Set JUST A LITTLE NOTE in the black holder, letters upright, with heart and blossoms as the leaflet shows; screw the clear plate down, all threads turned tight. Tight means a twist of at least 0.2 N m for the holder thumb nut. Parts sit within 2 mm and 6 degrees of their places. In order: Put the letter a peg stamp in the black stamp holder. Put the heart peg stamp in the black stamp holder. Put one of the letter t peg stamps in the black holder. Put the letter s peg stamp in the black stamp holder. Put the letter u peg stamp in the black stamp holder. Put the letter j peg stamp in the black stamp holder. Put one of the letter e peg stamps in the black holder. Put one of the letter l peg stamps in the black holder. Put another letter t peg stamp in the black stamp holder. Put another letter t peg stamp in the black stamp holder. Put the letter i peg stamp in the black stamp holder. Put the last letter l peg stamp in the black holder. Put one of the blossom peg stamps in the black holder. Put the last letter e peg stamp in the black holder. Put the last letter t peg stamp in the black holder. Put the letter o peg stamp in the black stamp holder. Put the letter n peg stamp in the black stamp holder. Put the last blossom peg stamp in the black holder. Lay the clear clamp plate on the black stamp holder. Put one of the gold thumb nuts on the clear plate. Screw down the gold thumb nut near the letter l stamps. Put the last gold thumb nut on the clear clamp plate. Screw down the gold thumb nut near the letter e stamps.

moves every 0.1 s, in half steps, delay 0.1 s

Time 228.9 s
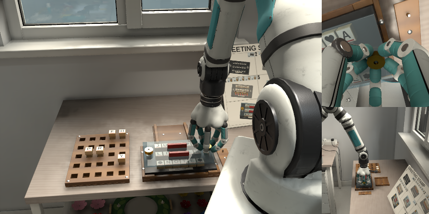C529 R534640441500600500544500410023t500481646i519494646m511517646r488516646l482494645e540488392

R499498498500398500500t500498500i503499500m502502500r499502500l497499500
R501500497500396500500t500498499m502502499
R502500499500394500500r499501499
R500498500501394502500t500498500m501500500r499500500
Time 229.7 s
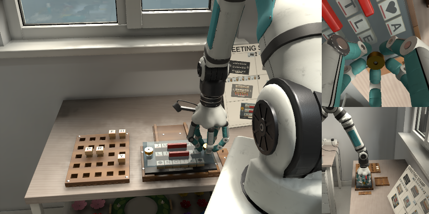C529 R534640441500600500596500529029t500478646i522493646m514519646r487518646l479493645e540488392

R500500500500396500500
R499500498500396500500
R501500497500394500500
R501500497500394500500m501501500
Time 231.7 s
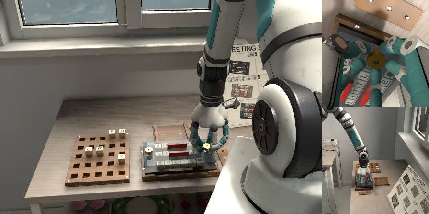C529 R534640441500600500458500409031t500476646i523493646m513520646r487519646l477493646e540488392

R500500500500488500500
hold
Rr500501500
R501500497500504500500t500502501i496501500m499498501r502498500l503501500
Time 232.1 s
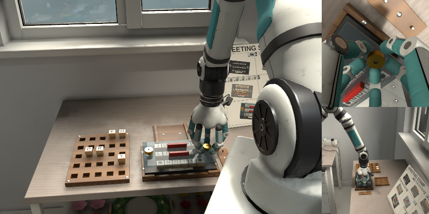C529 R534640441500600500487500401031t500476646i523493647m513520646r486519647l478493646e540488392

R501498497500508500500t500504501i495502500m498497501r503496500l505501500
R501498497500512500500t500505500i495501500m498496500
R499500498500518500500t500504499i495501498m497495498r503496498l504501498
R499500498500538500500t500508496i487504493m493490494r507490494l511504494
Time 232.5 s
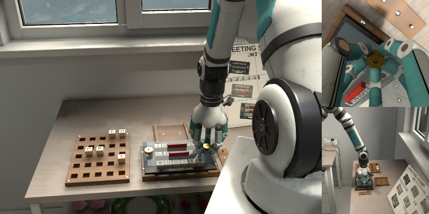C529 R534640441500600500482500402025t500479647i519494647m512517647r488516647l481494647e540488392

R499500498500570500500i488504493r506491494
R499498498500594500500t500508496i487506493m493491495r506491495l510503495
R501498497500604500500t500509495i485508491m492490493r507489493l512503493
R499498498500606500500t500511494i483513489m490487491r508486491l515503492
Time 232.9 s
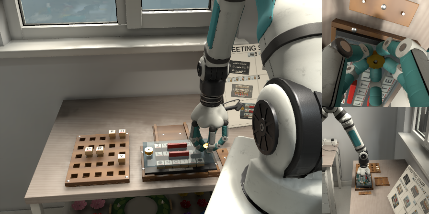C529 R534640441500600500439500421020t500481646i517490647m511514646r490515646l484496645e540488392

R498498496500606500500t500511494i484517488m489486490r509485490l516503491
R499498498500606500500i487517490l516502491
R498498496500606500500r509485490
R498498496500604500500i487517490m490486490
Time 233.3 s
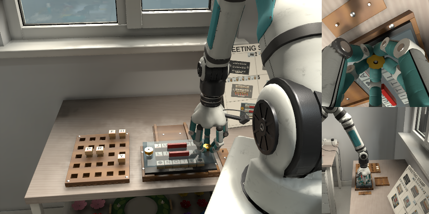C529 R535640441500600500401500489020t500482646i515490646m510515646r490515645l484495645e540488392

R498498496500604500500
R497498499500606500500
R497498499500606500500i487517490m492485490
R497498499500604500500m493484490l516504491
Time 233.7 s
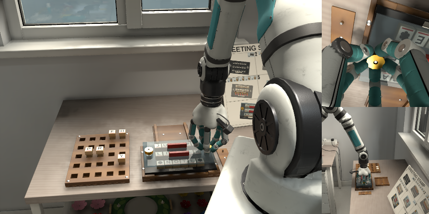C529 R535640441500600500422500563020t500482646i515492646m509515645r489514646l484494645e540488392

R497498499500588500500l516505491
R497498499500570500500m494483490
R497498499500562500500
R497498499502558499500
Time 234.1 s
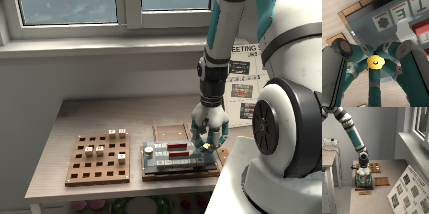C529 R534640441500600499477501597020t500482646i516494646m508516645r488514646l484493645e540488392

R499498498502558499500i486513490m495483490r511486490l515506490
R499498498501558502500
R497498499501558502500
R497498499500558500500
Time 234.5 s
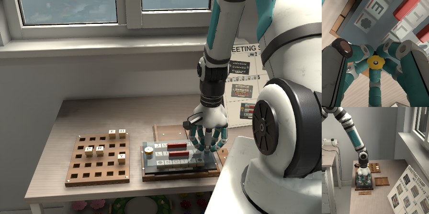C529 R534640441500600500521500598020t500482645i516494646m509516646r489515646l484495645e540488392

R497498499500558500500
R499498498500558500500i486515489m493482489
R499498498500558500500
R497498499500558500500m492484490r510483489l516503491
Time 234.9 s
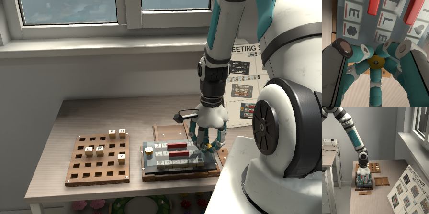C529 R534640441500600500561500579020t500483645i516493646m511515646r490515646l484496645e540488392

R500498500500558500500
R500498500500558500500t499509495i487517490m490485490l517500491
R500498500500560500500
R500498500500560500500
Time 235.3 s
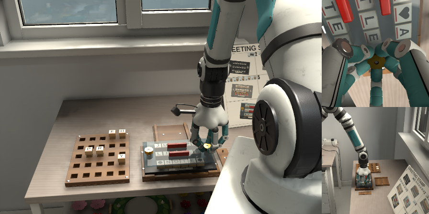C529 R534640441500600500589500546020t500484645i515492646m513514646r491516646l484498645e540488392

R500498500500558500500m488487490r507482490l517498492
R500498500500558500500t500508496m486488490r505482490l517496492
R500498500500546500500
R499498498500490500500i489519490m485489490r504482490l517494491
